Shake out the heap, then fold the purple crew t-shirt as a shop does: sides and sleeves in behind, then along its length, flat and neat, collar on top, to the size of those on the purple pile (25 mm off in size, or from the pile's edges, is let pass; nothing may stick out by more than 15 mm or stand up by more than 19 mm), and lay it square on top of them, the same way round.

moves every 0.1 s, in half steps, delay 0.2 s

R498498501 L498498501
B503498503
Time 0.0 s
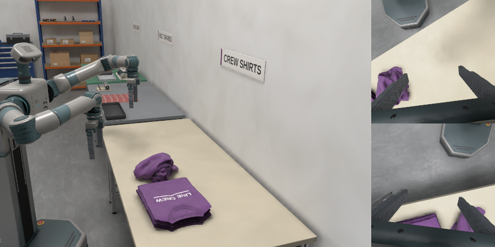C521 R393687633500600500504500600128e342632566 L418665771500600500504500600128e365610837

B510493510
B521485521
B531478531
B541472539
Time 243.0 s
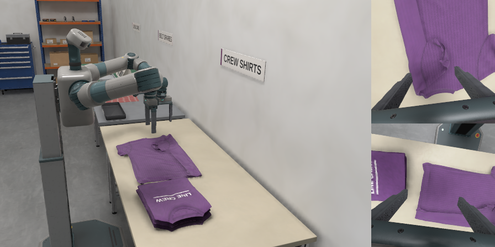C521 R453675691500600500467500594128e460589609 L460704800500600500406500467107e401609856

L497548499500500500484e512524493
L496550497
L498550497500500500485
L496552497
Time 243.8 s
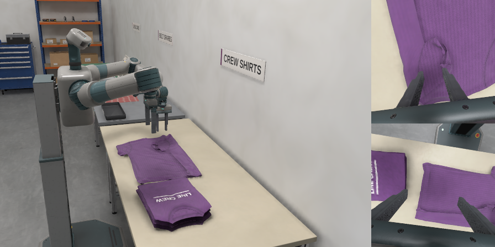C521 R453675691500600500467500594128e460589609 L460719799500600500406500467045e404618854

L496552497500500500485
L496552497
L496552500499500498492
L496550500
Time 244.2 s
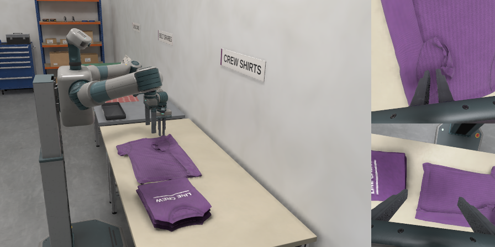C521 R453675691500600500467500594128e460589609 L460728799500600500406500467014e406623853

L495550498e509528491
L496550497
L495550498
L493548499
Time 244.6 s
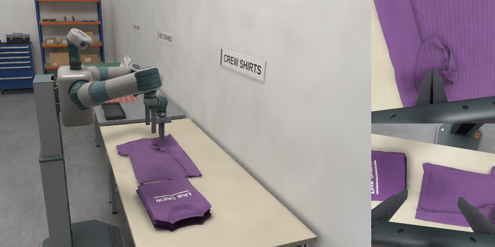C521 R453675691500600500467500594128e460589609 L459737799500600500405500467002e406629852

L484538500
L470524500
L456510499
L448502501500500500500
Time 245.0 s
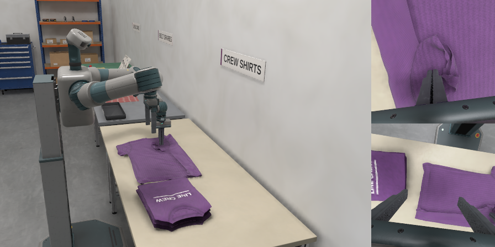C521 R453675691500600500467500594128e460589609 L458745799500600500406500467002e407633851

L445498501
L445498501
L445498501
L444498499
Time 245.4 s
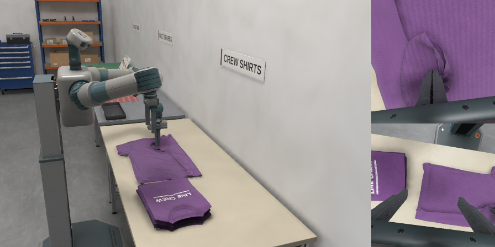C521 R453675691500600500467500594128e460589609 L451746799500600500406500467002e404634854

L444500499e481498515
L445500496
L447500495
L447498495
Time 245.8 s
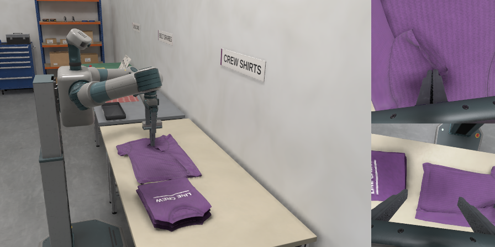C521 R453675691500600500467500594128e460589609 L443746799500600500406500467002e400634857

L454488496
L464474497
L476462497
L483456498
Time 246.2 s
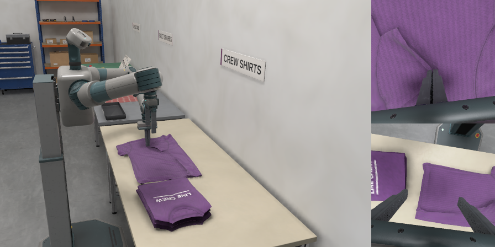C521 R453675691500600500467500594128e460589609 L434746798500600500406500467002e396634860

L486458499
L487464498
L492474498
hold
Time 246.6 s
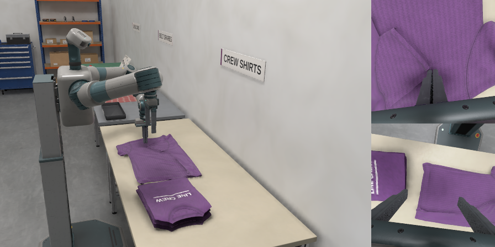C521 R453675691500600500467500594128e460589609 L431740798500600500406500467002e394631862

hold
hold
L498498501
hold
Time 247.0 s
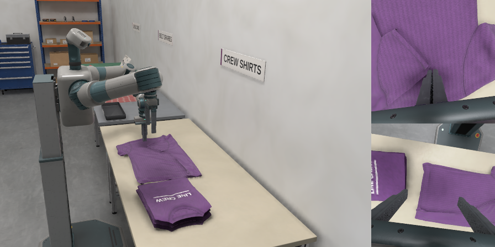C521 R453675691500600500467500594128e460589609 L430737798500600500406500467002e393629863

R497500502 L498498501500500500507
R494506510 L504496503500506500500e505492497
R490514524500500500493 L513494507500512500512e509486495
R486524540 L523492512500522500500
R482534554500500500492 L530490517500528500514
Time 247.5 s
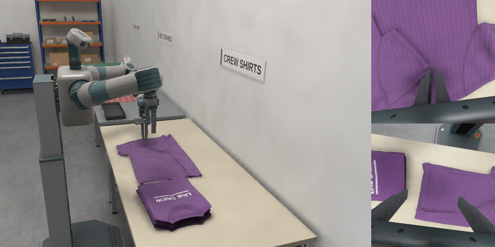C521 R453676692500600500467500594128e460589609 L431737798500600500405500468020e393629863

R479540565 L535486522500534500500
R475546571502500499494e544510595 L540484523500538500515
R473548575e543512602 L540484523500540500500
R473548575502500499494e540516604 L540484523500542500514
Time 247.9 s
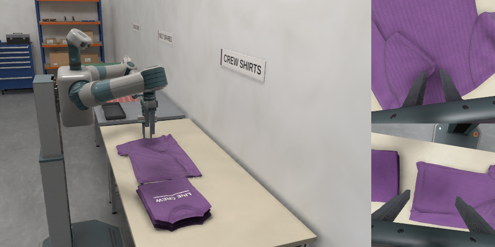C521 R450682701500600499467501594109e466590619 L436735801500600500401500484048e395626862

R473548575e536524606 L541486525502542499500
R474548576502500499494e532528603 L543484524502542499514
R474548576e528532604 L545484523500542500500
R474548576503500501495e521532603 L545484523500542500514
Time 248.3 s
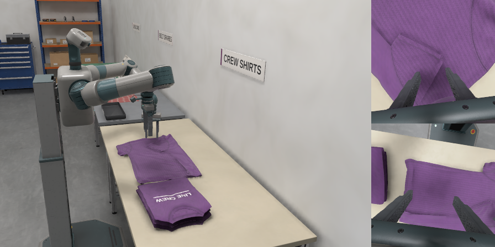C521 R447690713500600499467501594097e472592636 L443733805500600500400500507077e396622861

R474550576e517534600 L543484524500542500500
R476548575500500500494e514536600 L543484524499542498514
R473550575 L543482524499540498500
R473548575502500499494 L542484522500540500514
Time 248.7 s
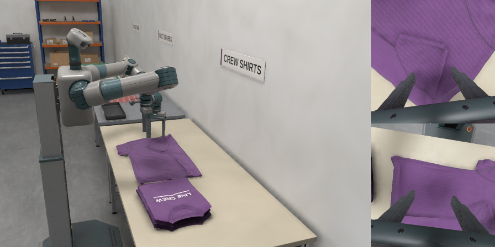C521 R443698725500600500467500594086e476596653 L450731809499600500405499531105e398620860

R474548576 L543484524502540499500
R476548575503500501497 L542484522502542499508
R476548575 L541488521502542499500
R476550573e492544585 L538494518500540500500
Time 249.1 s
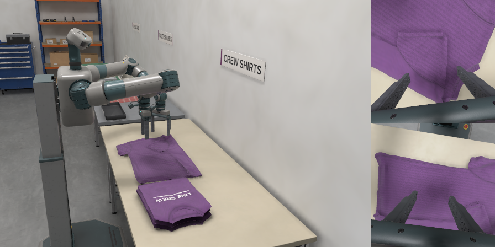C521 R439706738500600500467501594077e478603670 L458728813500600500414500552128e399619859

R476552573 L533502518500538500500
R478552572 L529510516500536500500
R478554572 L527514515502536499500
R479552573 L526516513502536499500
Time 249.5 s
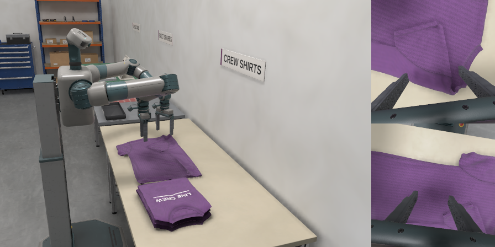C521 R435715750500600499467500594077e477610684 L464728816499600500428500570128e401620857

R478554572 L526516513500538500500
R479552573 L526516513499538498500e519514485
R480554571 L526516513499536498500
R480554571 L524516514501536497500
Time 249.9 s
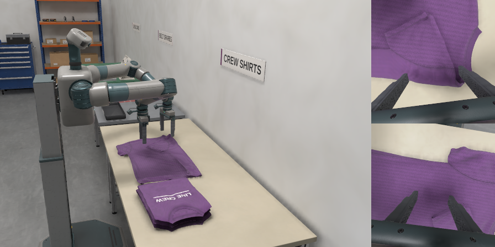C521 R432724763500600499467500594077e474618697 L468731819499600500445500583128e403623856

R482558563 L521524513502530499500
R484564553 L519536510502526499500
R487570535e476556539 L515554506
R493572520e481552527 L511562503500508500500
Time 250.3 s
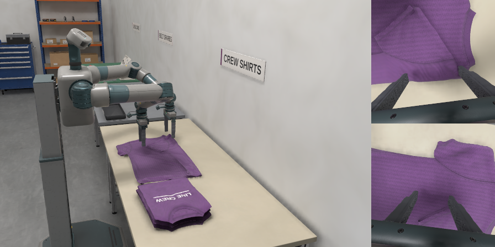C521 R429733774500600499467500594077e469627708 L472734822500600500462500592128e405624854

R496564509 L504562500
R497552504 L502548499
R498532501 L501530497
hold
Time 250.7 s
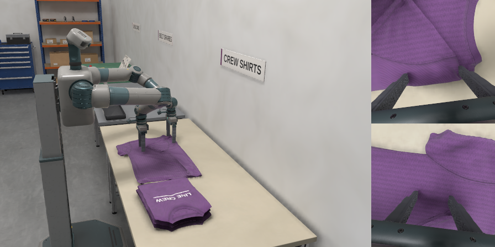C521 R428744778500600500467500594077e466635713 L474744822499600500467500594128e407631851

hold
hold
hold
hold
hold
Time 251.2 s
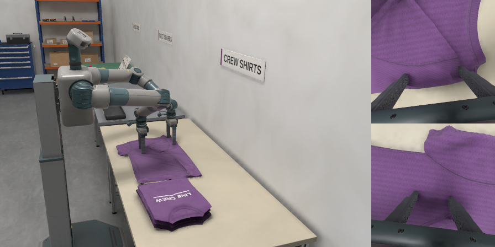C521 R428748778500600500467500594077e465638714 L475747822500600500467500594128e408634850

R500498496
hold
hold
L498498497
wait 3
R499500498
R499502498 L499500498
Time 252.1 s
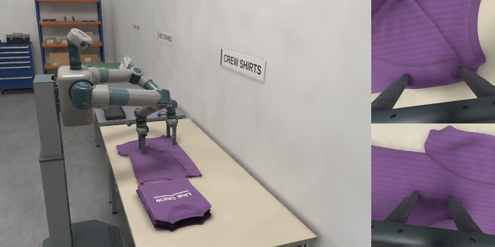C521 R428748778500600500467500594077e465638714 L474747822500600500466500594128e408634850

R498504497
R498504497 L499502498
hold
R499502498
R499504498 L498500497
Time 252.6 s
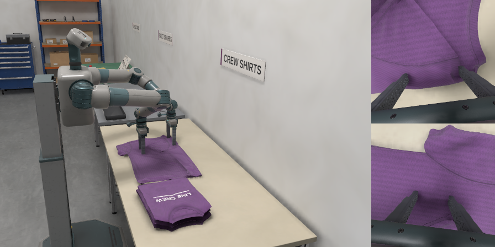C521 R428748778500600500467500594077e465639714 L475748822500600500466500594128e408634850

hold
L498502497
L501502497
L504500500
L507500501
L508500502
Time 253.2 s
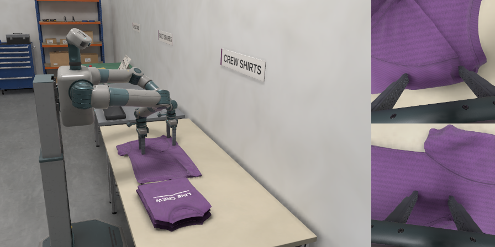C521 R428749778500600500467500594077e465639714 L475748822500600500467500594128e408635850

L510500501
L510500501
L510500501
L510502501
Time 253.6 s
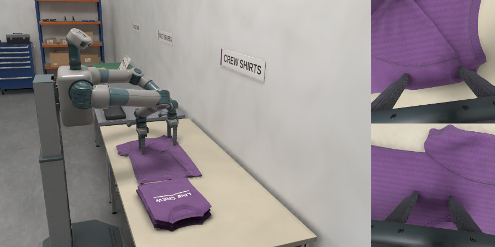C521 R428749778500600500467500594077e465639714 L476748823500600500466500594128e409635849

L512502500
L512500500
L513500502
L511502503
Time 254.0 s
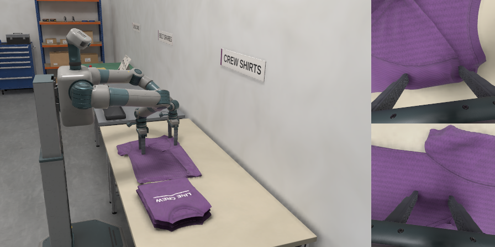C521 R428749778500600500467500594077e465639714 L477748823499600500466500594128e409636848

L508502502
hold
hold
hold
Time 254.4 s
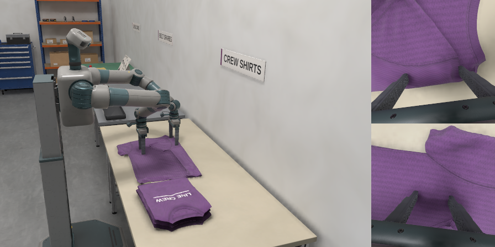C521 R428749778500600500467500594077e465639714 L479748824499600500466500594128e410636847

hold
R498484497 L502484499
R500466496 L499466498
R502442487500502500500 L494442497502498499500
R504428475500504500506 L483428491502494499500
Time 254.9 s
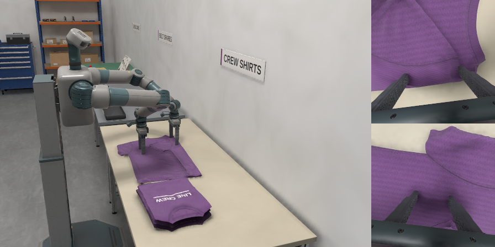C521 R428748778500600500467500594077e465639714 L480747824499600500466500594128e410636847

R510424449500510500500 L464422481502488499500
R518428426500516500505 L448428472500482500500
R526434408500522500500 L434436468500478500500
R529440399500524500505 L430440465498474501500
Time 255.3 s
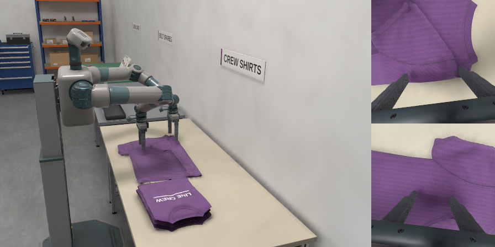C521 R429737773500600500470500595088e468632710 L477737823500600501463500593128e408629851

R529440397500524500500e535446403 L429440466498474501500e467452527
R527440396498524501504 L428440465498474501500
R527440396498522501500 L428438465500474500500
R527440396498522501505 L428440465500474500500
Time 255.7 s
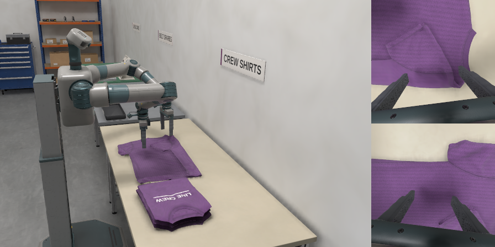C521 R434727758500600501483499598097e474623695 L466727818501600500450500587128e402621857

R528440398498522501500 L428440465499474503500
R528440398498524501505 L428442465499474503500
R528440398498524501500e506450382 L428440465499474503500
R527440396500524500505e497450380 L428442465500474500500
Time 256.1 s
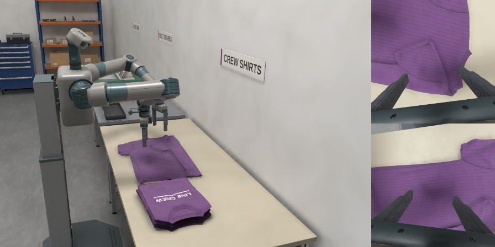C521 R439717741500600501495499600107e478615678 L454717812501600500438500578128e396613861

R528440398499524498500e492450379 L428440465500474500500e472460511
R527442396499524498505e486454375 L428440465500474500500e474460507
R528442398498524501500 L426440466499474503500
R528440398498522501505 L426442466499474503500
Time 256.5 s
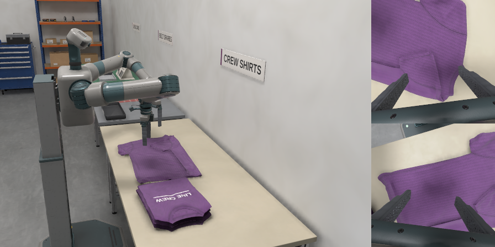C521 R443708725500600501509499600117e479606658 L443708807501600501427501568128e390607864

R528440398498522501500 L429442466498474501500
R526440399498522501504e457468369 L429442466500476500500
R525444401498522501500e452472376 L431444467500476500500
R523448409498520501500e450476386 L435448470501478502500
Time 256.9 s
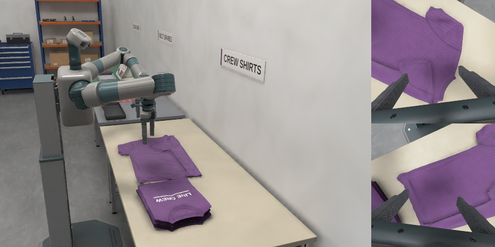C521 R448698708500600501522499598126e474600636 L431699802501600500418501557128e385601865

R520456425499518498500 L445456476499480503500
R515466441499514498500 L457466480499486503500
R507478464 L473480488498490501500
hold
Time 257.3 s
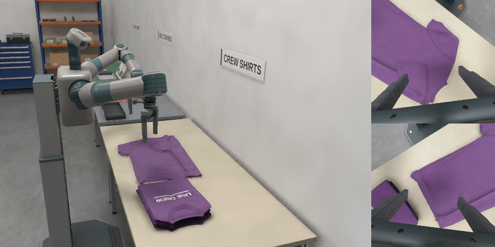C521 R452690694500600501533499595126e466596616 L421690797501600501411500546128e381596866

L495496498
hold
hold
hold
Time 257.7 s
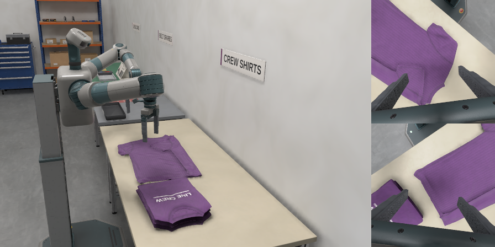C521 R453688691500600501535499594126e463595610 L419689796501600500410500543128e380594866

hold
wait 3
B496500500
B483500500
B468500500
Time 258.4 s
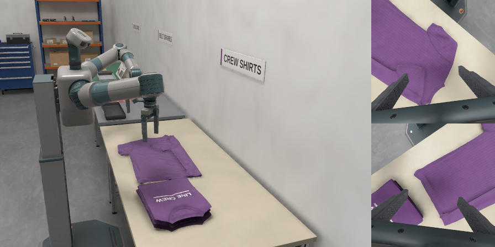C521 R453688691500600500535500594126e463595610 L419689796501600500410500543128e380594866

B460500500
B463500500
R496498500 B475501500
hold
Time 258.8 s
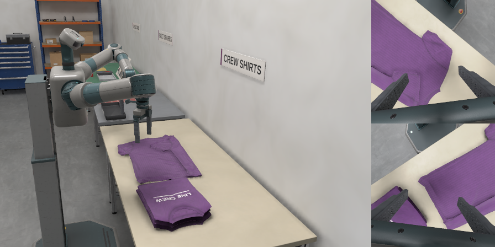C521 R441688687501600500535500594126e453595607 L407688791501600500410500543128e370594863

hold
hold
hold
hold
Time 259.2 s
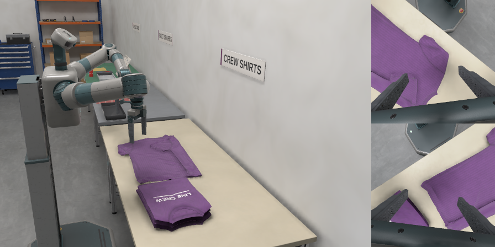C521 R438689686500600500535500594126e447596605 L404689791500600500410500543128e364595861

hold
hold
hold
hold
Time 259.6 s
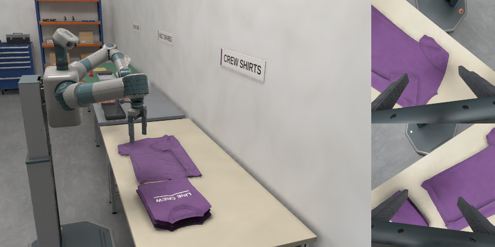C521 R436688686501600500535499594126e447595605 L403688790501600500410501543128e364594861

hold
hold
hold
hold
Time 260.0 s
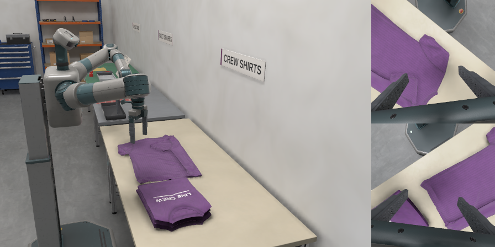C521 R438688686500600500535500594126e447595605 L404689791500600500410500543128e364594861

R498510497500506500495 L495510498500494500494
R501524493500514500483 L493524499500488500482
R500542488500524500500 L486542499500478500500
R500554484500532500486 L480554497500472500486
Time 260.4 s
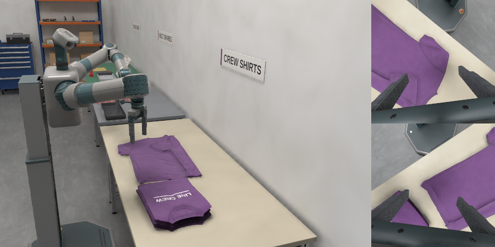C521 R437689686500600500536500593110e447595605 L403689790500600500409500542113e364594861

R498566480500540500500 L476566497500464500500
R500572479500544500486e507546492 L475572496500462500487e517548502
R502578478500546500500e505548493 L473576497500460500500e517554502
R502578478500546500486 L475578496500458500486e515554506
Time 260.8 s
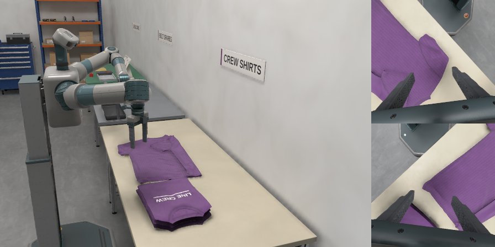C521 R437698683500600500553500585082e448601604 L400698790500600500404500527083e366600862

R501578477500546500500 L473578497499458498500
R502578478499546498486 L473578497499458498486
R501578477499546498500 L473578497500458500500
R501578477499546498486e494580476 L473578497500458500486
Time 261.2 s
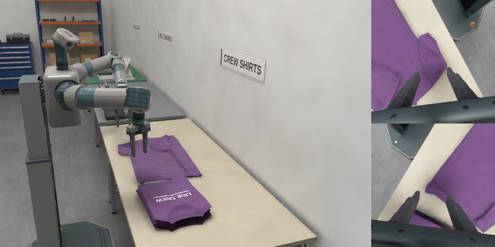C521 R438711680500600500573500569054e449609603 L397711790500600500400500504056e368609862

R501578477502548499500 L473578497500458500500
R501580477502546499495e488558479 L473578497499460498495e498570501
R501580481502538499500e493558492 L475578496499468498500
R497582486500526500500 L480580497499478498500
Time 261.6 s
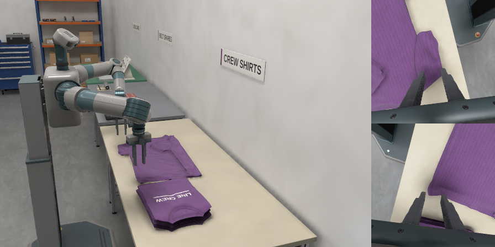C521 R439724676500600500588500547034e448621600 L392724789500600500402500480036e369621863

R494582490 L483580498500488500500
R493578492 L486574496
R494566494 L491562496e495558496
R494552497 L491548496e487556498
